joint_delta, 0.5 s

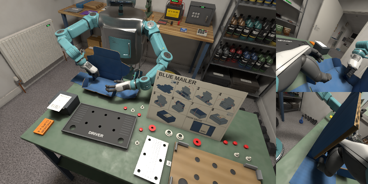R joints 91 30 -78 84 102 -68 -29, 533 -61 848, -16 -3 -99, 15 99 -6, 0, tips 16 35 105, 20 49 106, 7 45 64. L joints 78 37 -66 63 142 -54 -8, 627 111 909, -37 -86 -36, -91 41 -4, 55, tips 15 -12 124, 21 -82 125, 4 -82 125. Torso joints 191. Base. Camera 1263 419 1540, -70 -14 -70, -26 96 6

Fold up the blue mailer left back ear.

R493497494490494504495500t504515492i503488492m500500500 L446568519617494661702501t500500500i500500500m500500500 B500500500
